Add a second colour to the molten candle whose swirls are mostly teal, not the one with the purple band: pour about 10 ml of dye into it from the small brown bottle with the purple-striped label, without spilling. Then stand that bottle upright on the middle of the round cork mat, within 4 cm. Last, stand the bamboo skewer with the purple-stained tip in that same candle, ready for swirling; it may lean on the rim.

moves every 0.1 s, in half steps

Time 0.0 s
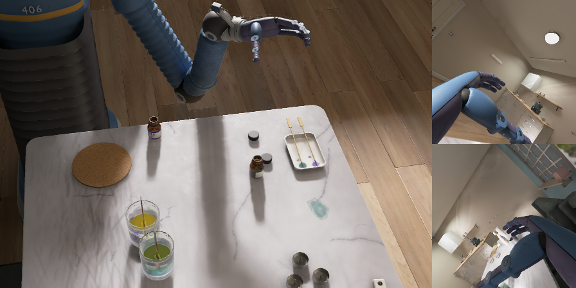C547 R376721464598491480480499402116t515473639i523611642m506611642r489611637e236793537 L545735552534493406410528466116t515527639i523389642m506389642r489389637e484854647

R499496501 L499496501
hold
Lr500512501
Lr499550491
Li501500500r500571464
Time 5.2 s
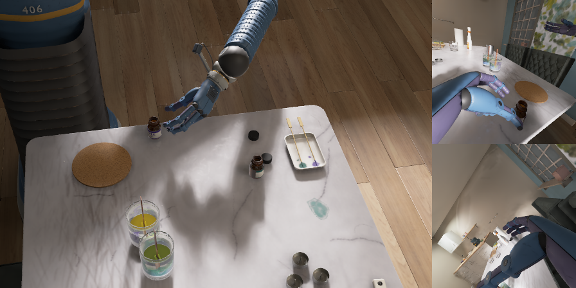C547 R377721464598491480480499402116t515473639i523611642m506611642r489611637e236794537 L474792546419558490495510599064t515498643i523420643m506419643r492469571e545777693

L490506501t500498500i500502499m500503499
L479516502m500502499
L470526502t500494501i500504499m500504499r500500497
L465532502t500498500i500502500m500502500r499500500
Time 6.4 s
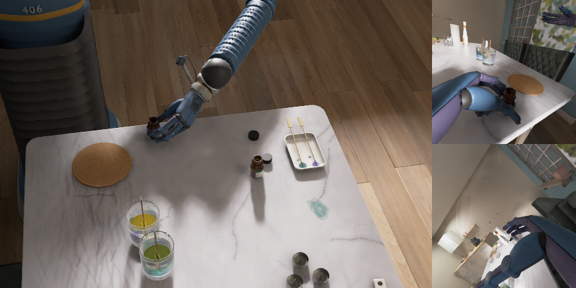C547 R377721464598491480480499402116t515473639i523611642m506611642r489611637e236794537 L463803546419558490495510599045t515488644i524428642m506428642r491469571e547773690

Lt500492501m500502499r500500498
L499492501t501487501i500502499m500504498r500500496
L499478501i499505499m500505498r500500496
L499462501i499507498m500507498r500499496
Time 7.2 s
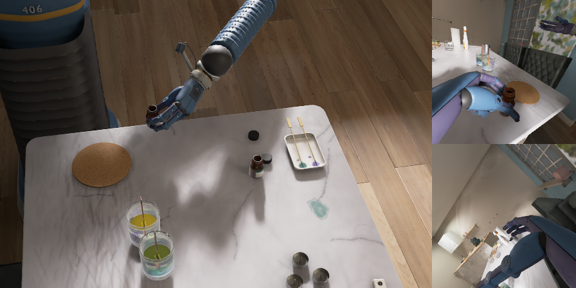C547 R377721464598491480480499402116t515473639i523611642m506611642r489611637e236794537 L463790546419558490495510599040t515484645i524429642m506428642r491467562e548770690

L497470503r500499497
L497486503
Lr500498498
L499496501
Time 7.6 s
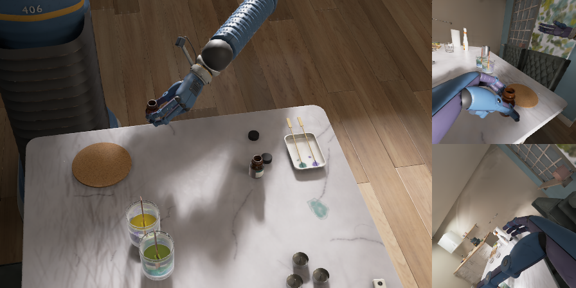C547 R377721464598491480480499402116t515473639i523611642m506611642r489611637e236794537 L463787547419558490495510599040t515483645i524429642m506428642r491465559e548769689

hold
Le496518496
Le489542494
Le484556496
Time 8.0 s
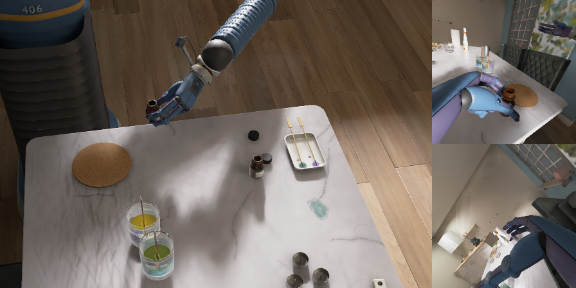C547 R377721464598491480480499402116t515473639i523611642m506611642r489611637e236794537 L463787547419558490495510599040t515483645i524429642m506428642r491464558e547774689

Le482560496
Le479562493
Le477566492
Le474568489
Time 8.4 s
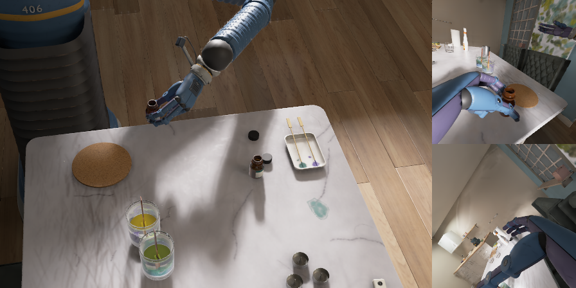C547 R377721464598491480480499402116t515473639i523611642m506611642r489611637e236793537 L463787547419558490495510599040t515483645i524429642m506428642r491464558e542787689

Le472570489
Le469570486
Le466572483
Le463572480
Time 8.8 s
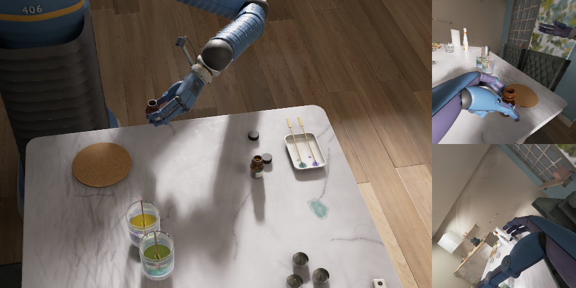C547 R377721464598491480480499402116t515473639i523611642m506611642r489611637e236794537 L463787547419558490495510599040t515483645i524429642m506428642r491464558e536802686

Le460570478
L500492494e463564469
L507488479500498497500e480542458
L512482459499496496500
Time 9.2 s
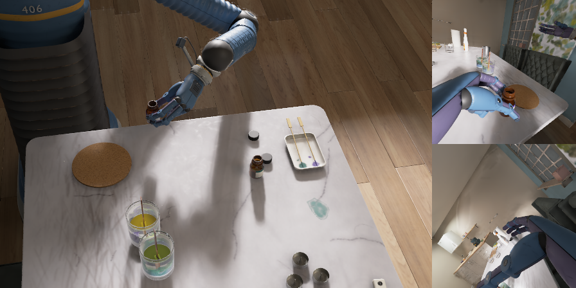C547 R377721464598491480480499402116t515473639i523611642m506611642r489611637e236793537 L463786545419558490494510599040t515483645i524429642m506428642r491464558e529815680

L519476438500494494500
L523470422500494492500t501493500m500505499
L523462411498492487500
L519458407498490487500e532462402
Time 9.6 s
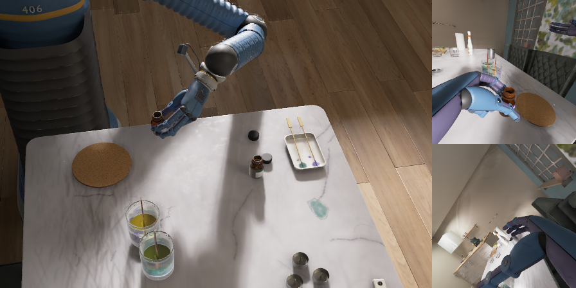C547 R377721463598491480480499402116t515473639i523611642m506611642r489611637e236793537 L468781528424563486491510599040t515484645i524429642m506428642r491464558e536807664

L515458405497488486500e519472398
L512462405497488486500e508480395
L512464402497488486500e498486394
L515470399497488486500e489492394
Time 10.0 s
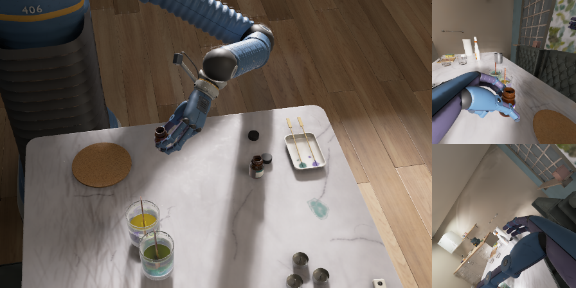C547 R377721464598491480480499402116t515473639i523611642m506611642r489611637e236794537 L472775507431570480484513598040t515484645i524429642m506428642r491464558e539802643

L518478399497488486500e484496397
L521484399497488486500
L521488399497488486500
L519490398497488486500
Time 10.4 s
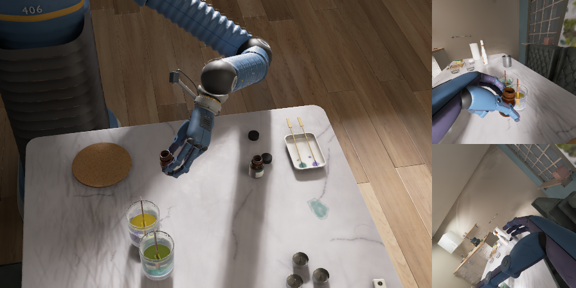C547 R377721463597491480480499402116t515473639i523611642m506611642r489611637e236794537 L478772485440576474478515596040t515484645i524429642m506428642r491464558e535800622

L519496398498488487500
L519500398498488487500
L519506398497488486500
L516510401498490484500
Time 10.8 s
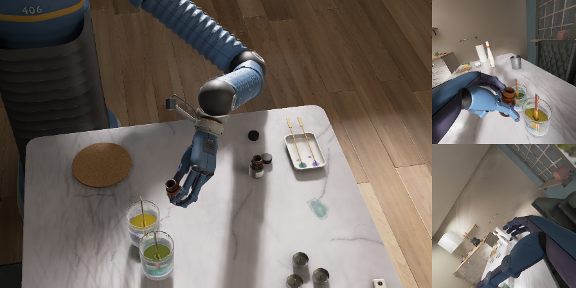C547 R377721463598491480480499402116t515473639i523611642m506611642r489611637e236794537 L483773463450581470472518594040t515484645i524429642m506428642r491464558e529798604

L516514407498490484500
L512514419498490482500
L508514438498492476500
L501510459500496472500
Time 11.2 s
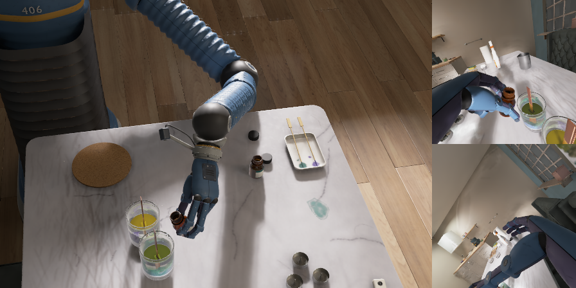C547 R377721463598491480480499402116t515473639i523611642m506611642r489611637e236794537 L487776445463587467469522593040t515484645i524429642m506428642r491464558e523795591

L494508480501498470500
L493504493504498473500
L493502499503498477500
L494500503501500484500
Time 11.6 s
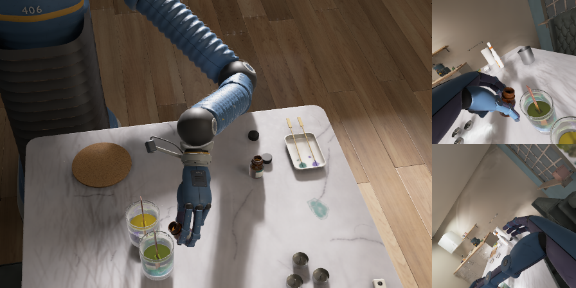C547 R377721464598491480480499402116t515473639i523611642m506611642r489611637e236793537 L487779442481593469473526593040t515484645i524429642m506428642r491464558e521792587

hold
hold
hold
hold
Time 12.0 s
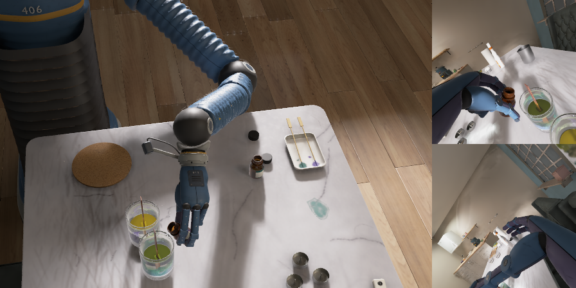C547 R377721464598491480480499402116t515473639i523611642m506611642r489611637e236794537 L487779443483594469474526593040t515484645i524429642m506428642r491464558e522792587

hold
hold
hold
L499500501501500493500
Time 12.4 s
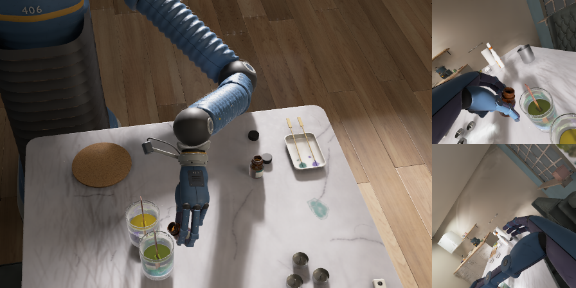C547 R377721464598491480480499402116t515473639i523611642m506611642r489611637e236793537 L487779443483594469474526593040t515484645i524429642m506428642r491464558e522792587

L497502500503500486500
L493502499504498479500
L490502499504498473500
L490504499505500466500
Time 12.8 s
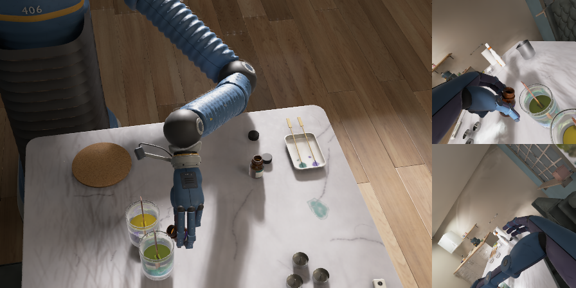C547 R377721464598491480480499402116t515473639i523611642m506611642r489611637e236794537 L487781442497596471477527593040t515484645i524429642m506428642r491464558e521790584

L492504500505500463500
L492502500505500463500
L493502501505500463500e494480480
L496498501505500463500
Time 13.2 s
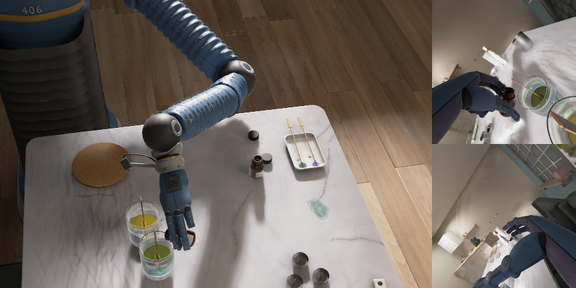C547 R377721463598491480480499402116t515473639i523611642m506611642r489611637e236794537 L487782442523594475484529595040t515484645i524429642m506428642r491464558e520786581

L496496501505500466500
L496498501505500472500
L496498501504500476500
L496498501503500480500
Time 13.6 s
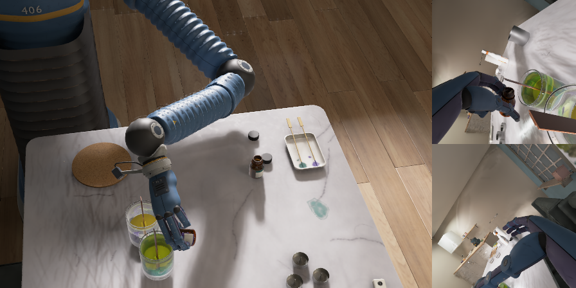C547 R376721463598491480480499402116t515473639i523611642m506611642r489611637e236794537 L487782442543588479491528596040t516484645i524429642m506428642r491464558e519783578

L496498501503500483500
L499496501501500484500i499506499m500504499
L499496501503500486500
L497496503503500489500
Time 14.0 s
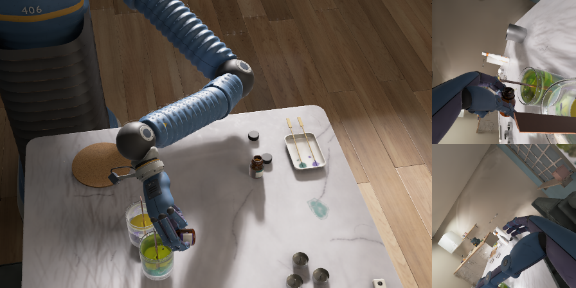C547 R376721464598491480480499402116t515473639i523611642m506611642r489611637e236794537 L487782442553582480494527596040t516483645i524429642m506428643r491464558e518782576

L497496503501500490500
L497498503501500490500
L497496500501500490500
L497494500501500490500
